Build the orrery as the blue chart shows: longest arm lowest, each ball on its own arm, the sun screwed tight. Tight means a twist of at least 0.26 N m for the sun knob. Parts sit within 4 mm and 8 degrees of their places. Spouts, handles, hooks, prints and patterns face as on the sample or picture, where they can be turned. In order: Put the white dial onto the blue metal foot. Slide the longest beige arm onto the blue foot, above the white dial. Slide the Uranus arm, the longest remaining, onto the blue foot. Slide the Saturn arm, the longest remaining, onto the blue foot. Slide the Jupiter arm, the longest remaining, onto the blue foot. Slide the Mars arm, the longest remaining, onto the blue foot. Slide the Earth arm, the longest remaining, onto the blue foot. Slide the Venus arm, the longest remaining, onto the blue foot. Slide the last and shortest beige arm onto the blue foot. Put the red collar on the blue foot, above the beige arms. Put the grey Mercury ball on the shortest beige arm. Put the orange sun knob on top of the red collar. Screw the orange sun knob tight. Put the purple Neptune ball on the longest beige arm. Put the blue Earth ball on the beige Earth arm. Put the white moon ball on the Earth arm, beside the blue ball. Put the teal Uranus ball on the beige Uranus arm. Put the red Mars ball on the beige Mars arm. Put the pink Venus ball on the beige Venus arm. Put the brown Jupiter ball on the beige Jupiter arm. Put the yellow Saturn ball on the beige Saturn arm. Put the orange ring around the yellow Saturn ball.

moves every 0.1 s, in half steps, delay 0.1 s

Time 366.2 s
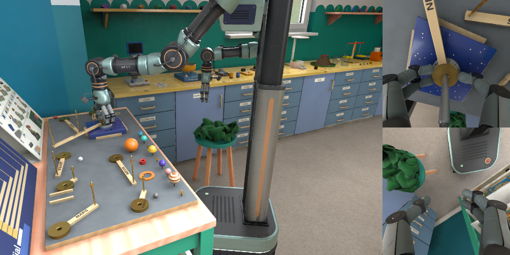C523 R522606612500600503478503403059t500461646i512538646m488538646e600532605 L410605512500600500431500573042t500530630i512471631m488470631e487534499

Lt500502500
Lm500499500
hold
L501494498
L501486498t500501500
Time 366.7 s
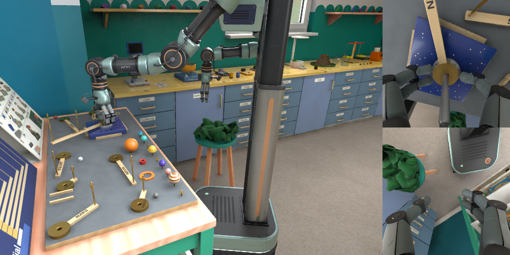C523 R522606612500600503478503403059t500461646i512538646m488538646e600532605 L410605512500600500431500573046t500532630i512469631m488468631e487534499

L501478498
L500474496502502501500
L495472485500508500500
L488468469500518500500
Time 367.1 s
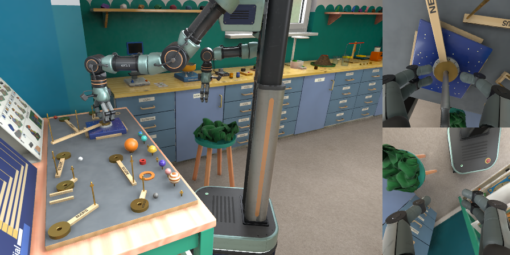C523 R522606612500600503478503403059t500461646i512538646m488538646e600532605 L410602511500600500432500573047t500533630i512469631m488468631e488534499

L482470461499522502500t500502502i500498502m500499502
L481476458500524500500
L484482465500520500500t500501501i500498501m500499501
L489488472500514500500
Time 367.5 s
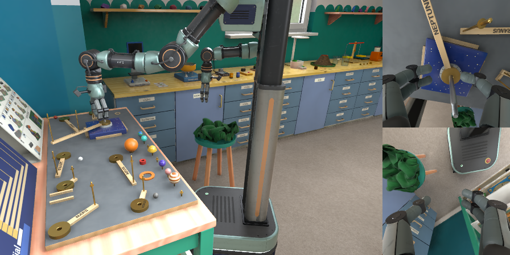C523 R522606612500600503478503403059t500461646i512538646m488538646e600532605 L407597504500600500443500582050t500534631i512467632m488467632e485533495

L492490474500516500500
L490486463500522500500
L487480445500532500500
L489474425500542500500
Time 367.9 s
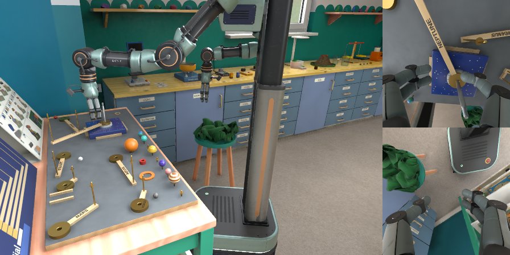C523 R522606612500600503478503403059t500461646i512538646m488538646e600532605 L404594498500600500454500589050t500534631i512466633m488467632e483531491

L497468409500550500500
L507464401502556501500
L518466398500558500500
L528468405500556500500
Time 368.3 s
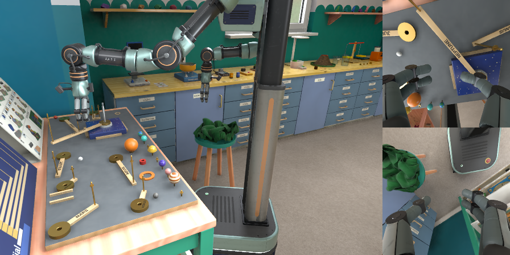C523 R522606612500600503478503403059t500461646i512538646m488538646e600532605 L403588481500600500486500599050t500534631i512466633m488467632e482530480

L532470417500550500500
L532476433500540500500
L525482452500528500500
L516486470500518500500
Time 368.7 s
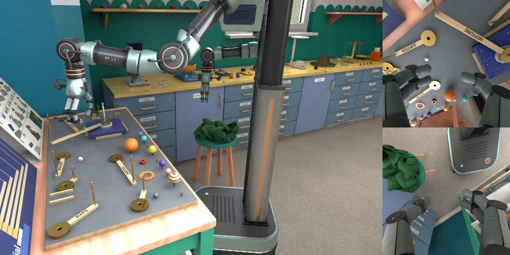C523 R522606612500600503478503403059t500461646i512538646m488538646e600532605 L409582462500600500523500597050t500534631i512466633m488467632e488532465

L509492485500510500500
hold
hold
hold
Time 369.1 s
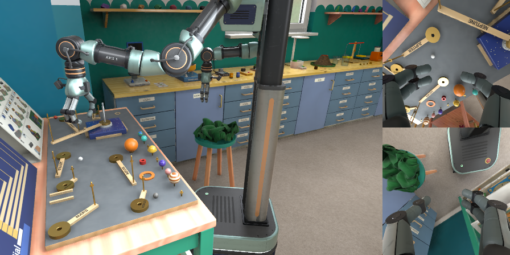C523 R522606612500600504478503403059t500461646i512538646m488538646e600532605 L410581459500600501530500596050t500534631i512466633m488467632e489532463

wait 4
B502500496
B510499485
B521497468
B532495452
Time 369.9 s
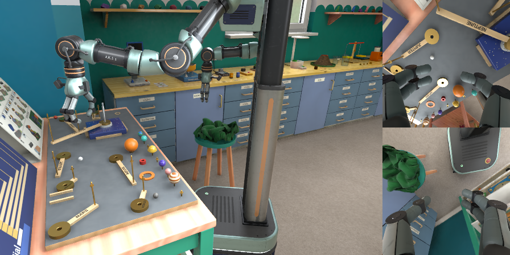C523 R522606612500600504476503403059t500461646i512538646m488538646e599532605 L409581461500600501531500595050t500534631i512466633m488467632e487532464

B540494439
B546493430
B547492427
B546492428
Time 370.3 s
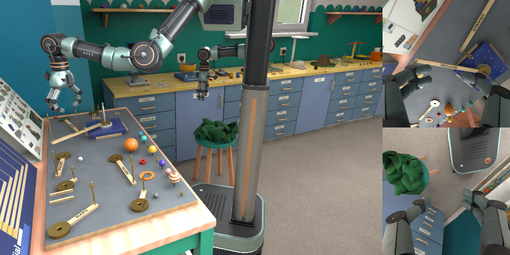C523 R518606623501600503458504409059t500461646i512538646m488538646e592532601 L378582496500600501548499588050t500534631i512466633m488467632e452532488

B542493434
B536494443
B526496458
B516498474
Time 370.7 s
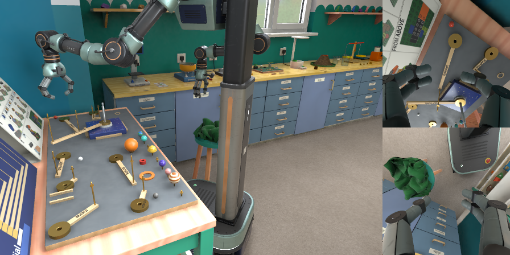C523 R516606634502600503444503417059t500461646i512538646m488538646e587532599 L358581531500600500562500579050t500534631i512466633m488467632e433532506

hold
hold
L505496496
hold
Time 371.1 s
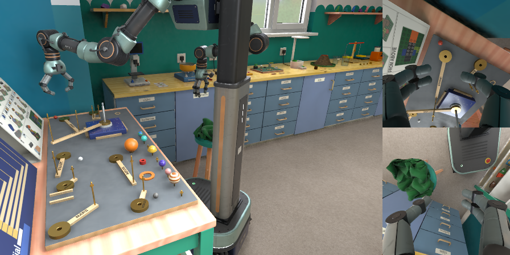C523 R517606636501600503440503420059t500461646i512538646m488538646e586532599 L354581541500600500565500576050t500534631i512466633m488467632e428532512

hold
hold
hold
hold
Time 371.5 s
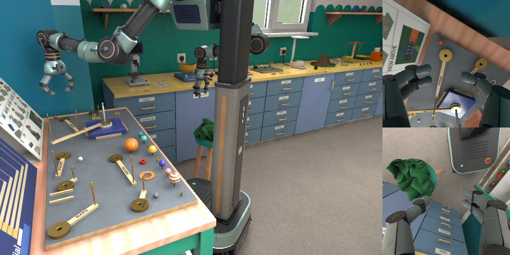C523 R517606636502600503440503420059t500461646i512538646m488538646e586532599 L353581541500600500565500576050t500534631i512466633m488467632e427532513

hold
hold
L502508501
L500522500
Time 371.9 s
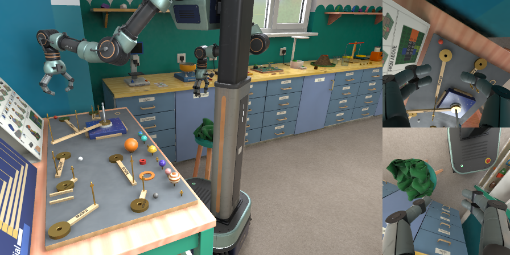C523 R517606636501600503440503420059t500461646i512538646m488538646e586532599 L354581541500600500565500576050t500534631i512466633m488467632e428532513

L500546500
L501564498
L501576498
L499574497
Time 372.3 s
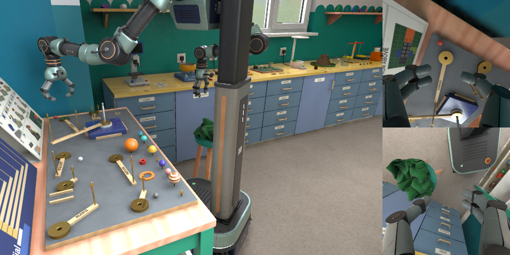C523 R517606636502600503440503420059t500461646i512538646m488538646e586532599 L353590541500600500565499576050t500534631i512466633m488467632e428533514

L499554497499500502500
L501532498
L503516499
L503508499
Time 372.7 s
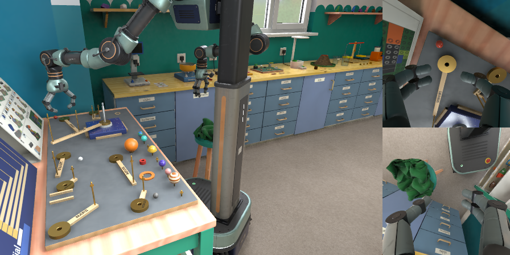C523 R517606636502600503440503420059t500461646i512538646m488538646e586532599 L353602540500600500565500576050t500534631i512466633m488467632e428533516

L502502501
L502500501
hold
hold
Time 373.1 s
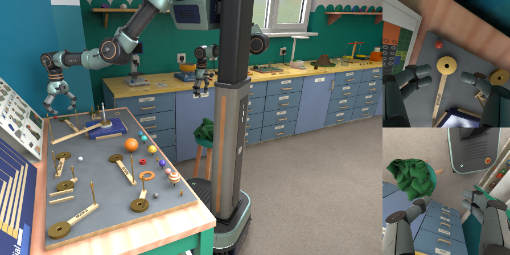C523 R517606636502600503440503420059t500461646i512538646m488538646e586532599 L353603540500600500565500576050t500534631i512466633m488467632e428533517

L503506499
L502514501
L503528502500498500500
L501536503
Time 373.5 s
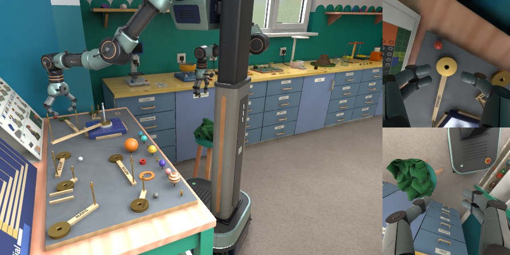C523 R517606636502600503440503420059t500461646i512538646m488538646e586532599 L353606540500600500565500576050t500534631i512466633m488467632e428532517

L502534501
L502524501
L503518499
L502512501t500496498i500504498m500504498
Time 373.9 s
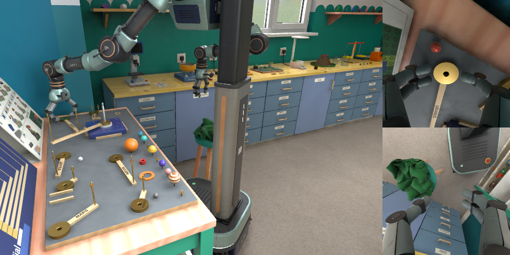C523 R517606636502600503440503420059t500461646i512538646m488538646e586532599 L353613541500600500564500577050t500534631i512466633m488467632e426531520

L502506501t500488498i500512498m500512498
L502504501
Lt500497499i500504499m500501499
L503502499t500492497i500503498m500504498
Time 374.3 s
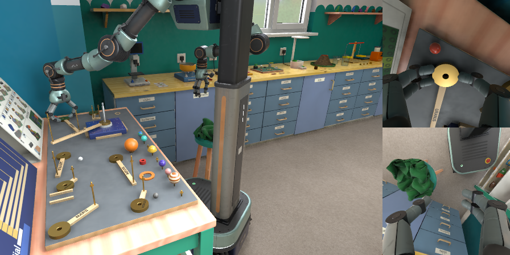C523 R517606636501600503440503420059t500461646i512538646m488538646e586532599 L353614541500600500564500576040t500529631i512473631m488472631e426530521

Lt500486494i500508496m500509496
Lt500482492i500512495m500514495
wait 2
L503492499
L503484499
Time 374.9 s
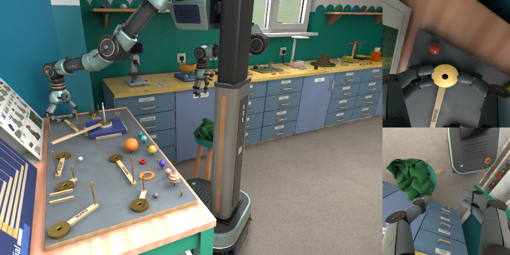C523 R517606636502600503440503420059t500461646i512538646m488538646e586532599 L353614541500600500564500576039t500527630i512472630m488471630e426530521

L503472502500504500500
L506464506500508500500
L511456513500514500500
L515454518500520500500
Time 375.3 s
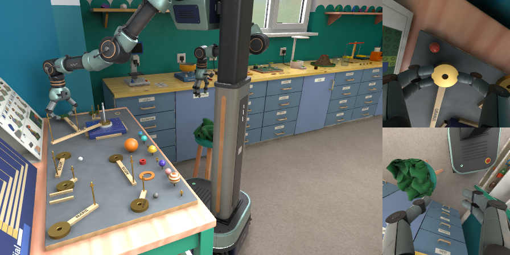C523 R517606636502600503440503420059t500461646i512538646m488538646e586532599 L354609542500600500567500574038t500527630i512472630m488471631e428533519

L513464517500518500500
L511474513500516500500
L509472515500518500500
L515464521500524500500
